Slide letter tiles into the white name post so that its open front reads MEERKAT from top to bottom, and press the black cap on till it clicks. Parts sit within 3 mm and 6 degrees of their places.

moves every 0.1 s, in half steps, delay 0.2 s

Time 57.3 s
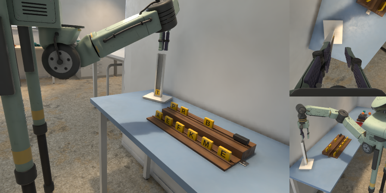C518 R526513503501600500447501415032e516482418

R496570418498514501500
R496576421500514503500
R495576424500516503500
R497576426498516501500
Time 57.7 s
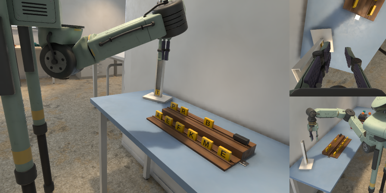C518 R525528485501600500440501420032e520488397

R497576426498516501500
R497578423498516501500
R495576424500514500500
R495578424500514500500
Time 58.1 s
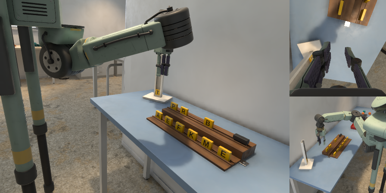C518 R524544469500600500430500428032e520495379

R495574427500516503500
R497574426500516503500
R498570430500514500500
R496560441500512500500
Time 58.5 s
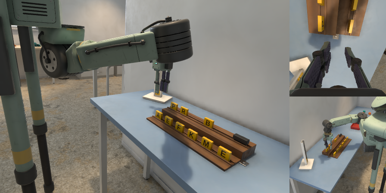C518 R523562451500600500422500438032e516503362

R496548454500510500500
R497528471
R499516483
R501506492498502501500
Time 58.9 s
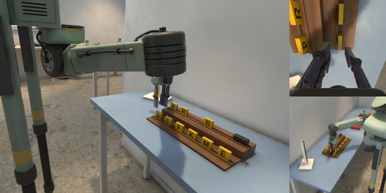C518 R522571442500600501418500442032e512508352

hold
hold
hold
R500514500499500498495
